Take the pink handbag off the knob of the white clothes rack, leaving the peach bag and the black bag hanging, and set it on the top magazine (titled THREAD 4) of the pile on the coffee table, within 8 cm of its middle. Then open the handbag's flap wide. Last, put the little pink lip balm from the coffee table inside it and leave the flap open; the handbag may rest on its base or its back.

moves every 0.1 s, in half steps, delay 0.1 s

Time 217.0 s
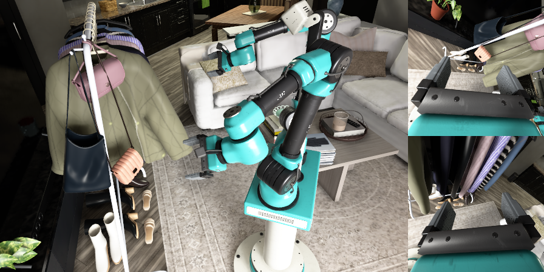C534 R498634605410531530508443582094 L480633417412540526496440580094

hold
E492502
E471507
E440515
E407523
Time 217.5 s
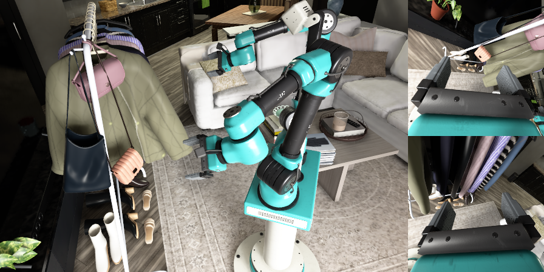C534 R498634605410531530508443582094 L480633417412540526496440580094

E379530
E359535
E350538
E352537
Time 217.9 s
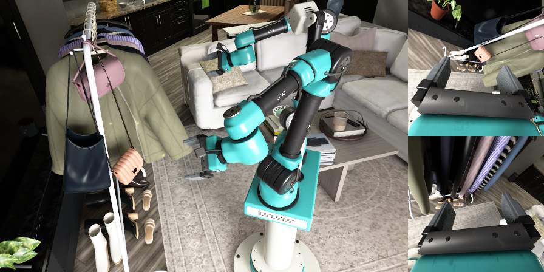C534 R498634605410531530508443582094 L480633417412540526496440580094

E365534
E388528
E420520
hold
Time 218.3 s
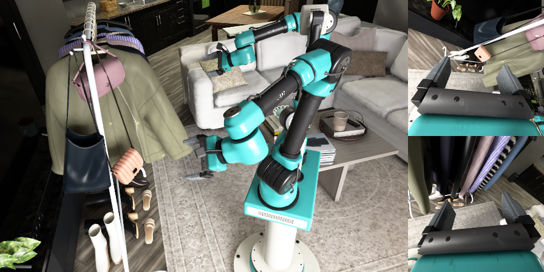C534 R498634605410531530508443582094 L480633417412540526496440580094

hold
hold
hold
hold
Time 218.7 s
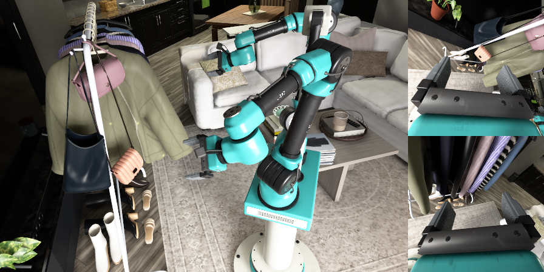C534 R498634605410531530508443582094 L480633417412540526496440580094

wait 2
E502499
E516493
E539482
E569468
E598454
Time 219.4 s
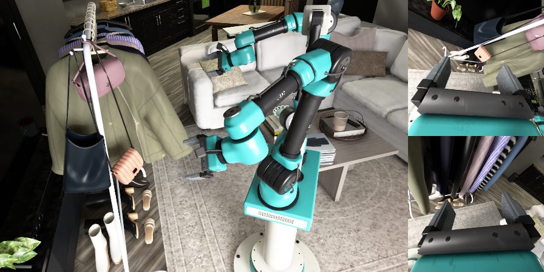C534 R498634605410531530508443582094 L480633417412540526496440580094

E624441
E644432
E658426
E665422
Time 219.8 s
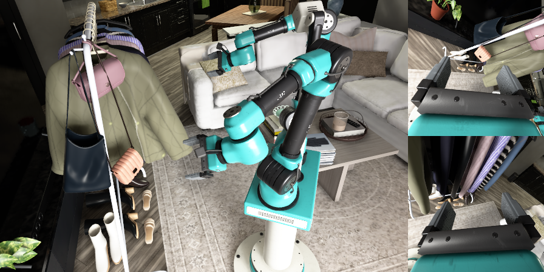C534 R498634605410531530508443582094 L480633417412540526496440580094

E666422
E659425
E644432
E623442
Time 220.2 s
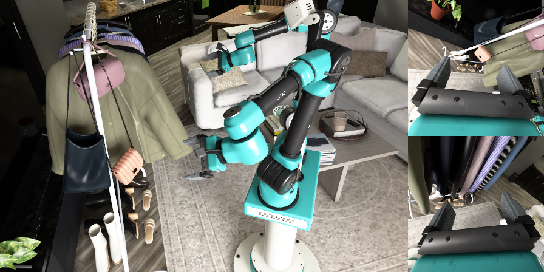C534 R498634605410531530508443582094 L480633417412540526496440580094

E597454
E566469
hold
hold
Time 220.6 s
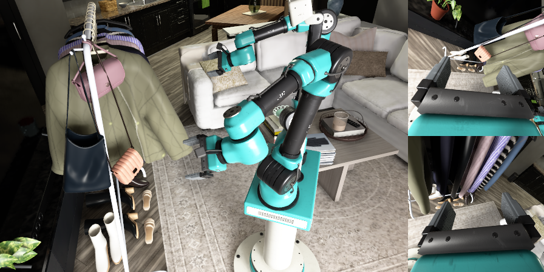C534 R498634605410531530508443582094 L480633417412540526496440580094

hold
hold
hold
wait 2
L479492512493502507460
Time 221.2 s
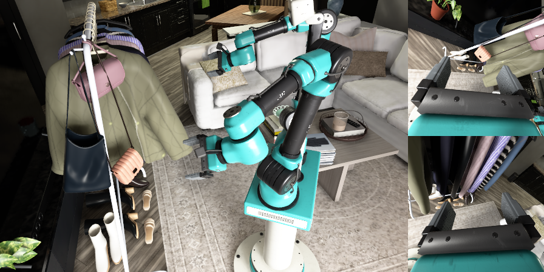C534 R498634605410531530508443582094 L480633417412540526496440580094

L457482525487506512460
L445478532484506516460
L440474539482506518460
L437472543482506518460
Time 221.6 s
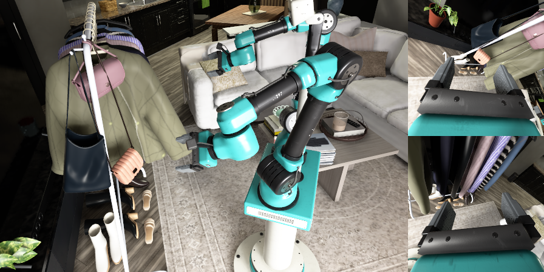C534 R498634605410531530508443582094 L473630421410535526503446584075

L435472548482504520460
L435470552482502520463
L434468556484502520500
L433464562484502520500
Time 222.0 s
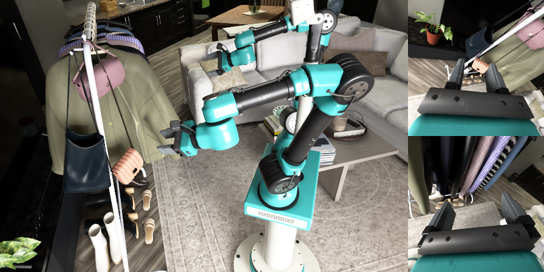C534 R498634605410531530508443582094 L459624431407526525513459590039

L435466568484498520500
L441464569486496518500
L444462571486496516500
L442460577486494518500
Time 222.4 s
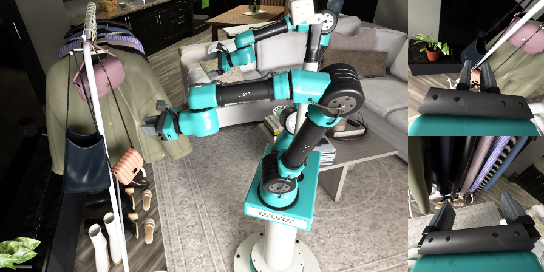C534 R498634605410531530508443582094 L445617445404515522517472594020

L445458583486492518500
L449456586486492518500
L454456588486490518500
L458456589486486518500
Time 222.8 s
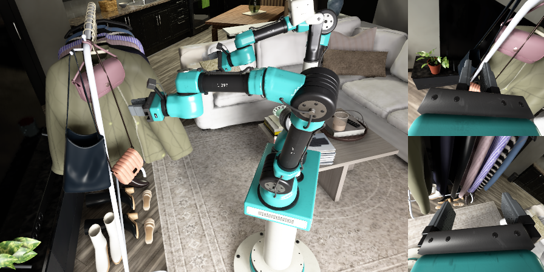C534 R499634605410531531508443582094 L433608462401505515514484598020

L462456591488484517500
L468456592490484519500
L472454594490482519500
L478454593490480519500
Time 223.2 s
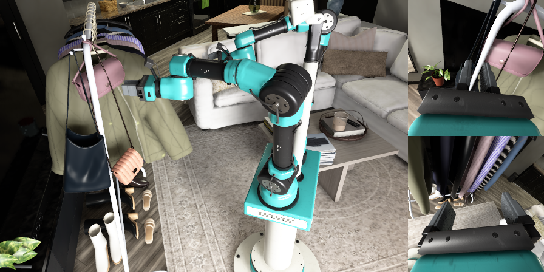C534 R498634605410531531508443582094 L424599481400494504504495600020

L484456592492480519500
L489456596494478519500
L490456588496476517500
L482460572498478514500
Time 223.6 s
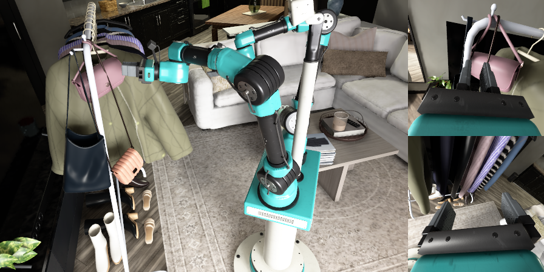C534 R498634605410531531508443582094 L421589502403480489488500599020

L475468545499484512500
L468478516
L470488497
L481496494
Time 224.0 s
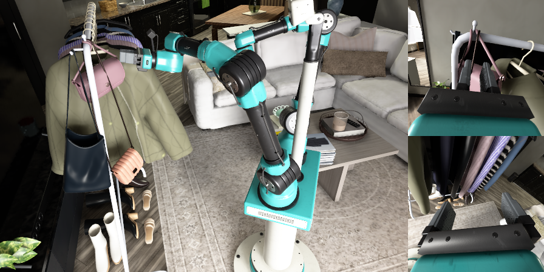C534 R499634605410531531508443582094 L416582513406473477476500597020

hold
hold
hold
L487500495501500492500
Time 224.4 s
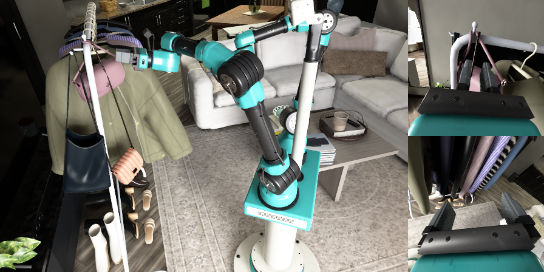C534 R498634605410531530508443582094 L413581512406473478477500597020

L473500491504500483500
L462498488505500477500
L456500489505500477500
L456498489504500483500
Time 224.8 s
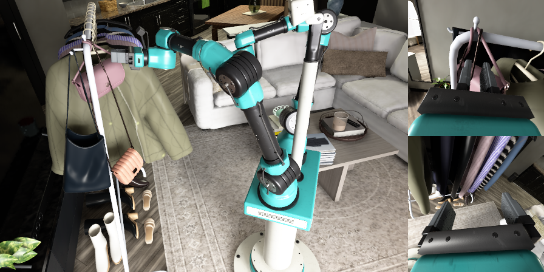C534 R498634605410531530508443582094 L409581510404483477477500597020

L458498489503500492500
L463496490
L465498492
L481498494
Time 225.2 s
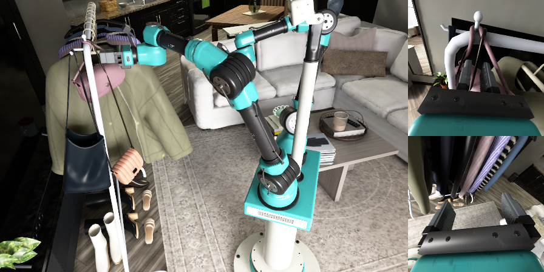C534 R498634605410531530508443582094 L399580508403491476476500597020

L494500497
hold
hold
L500500500500500500493
hold
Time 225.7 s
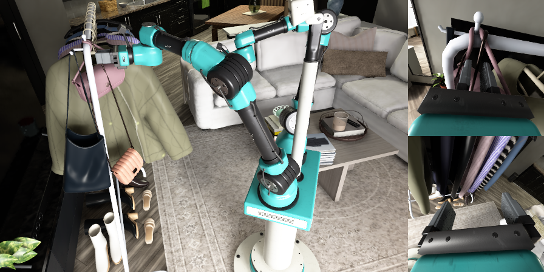C534 R498634605410531530508443582094 L397580507403491477477500597020

L500500500500500500494
hold
L500500502500500500497
hold
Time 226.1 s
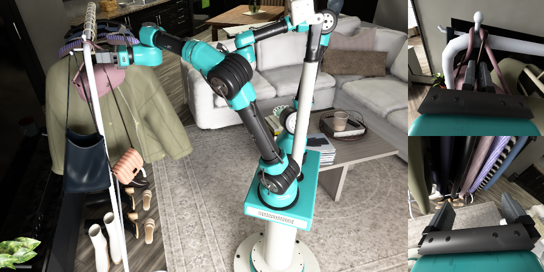C534 R498634605410531530508443582094 L397580507403491477477500597009

L500500500500500500497
hold
hold
hold
L521486506
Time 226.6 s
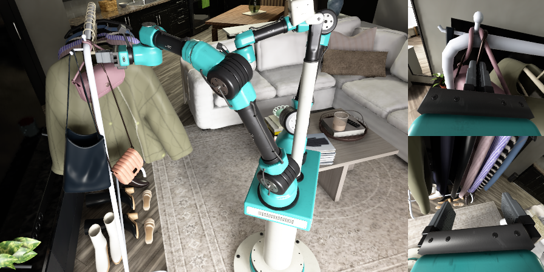C534 R498634605410531530508443582094 L397580507403491477477500597005

L537468510
L535450508
L519438506
L507430505
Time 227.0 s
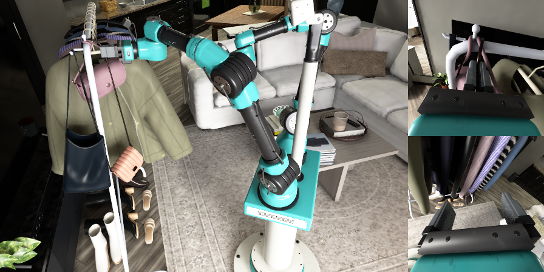C534 R498634605410531530508443582094 L402574509403491477477500597005

L496430504
L488432501
L479434496
L465442492498500500500
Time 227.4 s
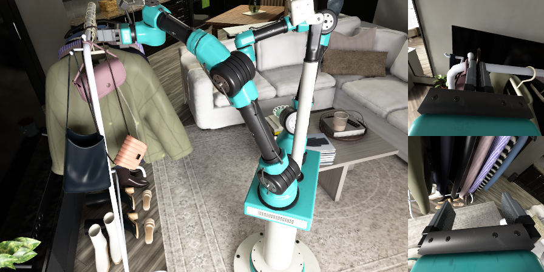C534 R498634605410531530508443582094 L402560509403492476476499597005

L454452487
L453460479
L462466468
L489478453
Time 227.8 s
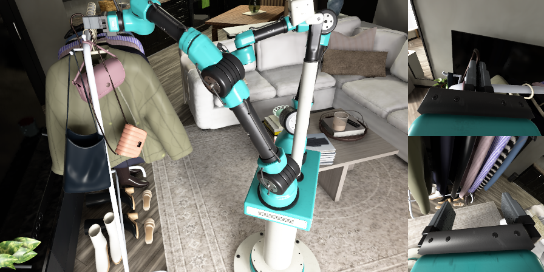C534 R498634605410531530508443582094 L393549507403492476476500597005

L512496448
L536514466
L548530495
L552538512
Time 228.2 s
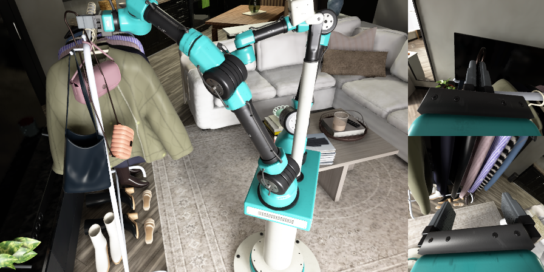C534 R498634605410531530508443582094 L395548498403491477476500597005

L544544519
L528552517
L513560511
L502566504
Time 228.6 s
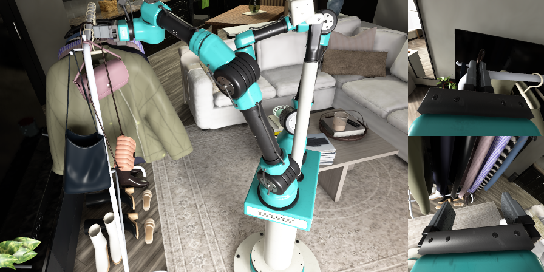C534 R498634605410531530508443582094 L404558501403491477477500597005

L496568502
L490566499
L486562498
L483550494
